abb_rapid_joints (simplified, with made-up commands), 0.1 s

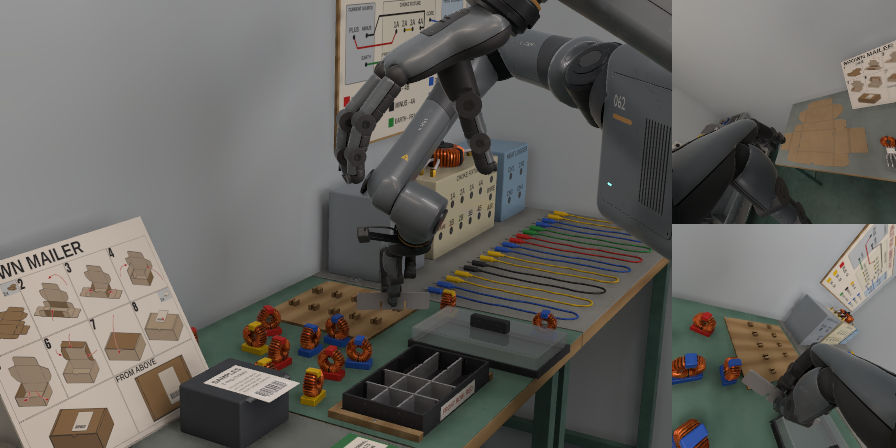R joints 52 94 -86 121 -133 87 -35, 348 -436 100, 2 -10 -99, -3 -99 10, 0, tips 16 37 123, 24 51 124, 6 52 123, -13 42 57. L joints 19 90 17 123 87 -90 38, 493 352 504, 0 0 -100, -100 0 0, 96, tips 17 13 122, 29 -106 123, 6 -107 125, -18 -107 121. Torso joints 738. Base. Camera 690 1203 687, -14 -95 -27, -99 14 1
T_ROB_R: MoveAbsJ [51.5,94.0,-86.5,120.8,-132.5,86.5,-34.6], v10, fine, tool0;
T_ROB_R: g_MoveTo 0.0;
T_ROB_R: Set_thumb [16.2,37.4,122.8];
T_ROB_R: Set_index [23.8,51.0,123.7];
T_ROB_R: Set_middle [5.6,51.7,122.9];
T_ROB_R: Set_ring [-13.5,41.9,57.2];
T_ROB_L: MoveAbsJ [19.3,89.9,16.8,123.2,86.8,-90.1,38.2], v10, fine, tool0;
T_ROB_L: g_MoveTo 96.0;
T_ROB_L: Set_thumb [16.8,12.7,122.0];
T_ROB_L: Set_index [29.1,-106.0,123.5];
T_ROB_L: Set_middle [5.6,-106.9,124.6];
T_ROB_L: Set_ring [-18.0,-107.0,121.0];
Set_torso [737.6];
Set_base [0.0,0.0,0.0];

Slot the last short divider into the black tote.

T_ROB_R: MoveAbsJ [52.6,83.2,-84.8,118.2,-121.3,98.5,-17.7], v500, fine, tool0;
T_ROB_R: Set_thumb [19.7,61.0,112.8];
T_ROB_R: Set_index [22.8,38.8,118.9];
T_ROB_R: Set_middle [5.6,43.4,118.6];
T_ROB_R: Set_ring [-13.4,42.0,57.1];
Set_base [-0.1,-0.1,0.0];
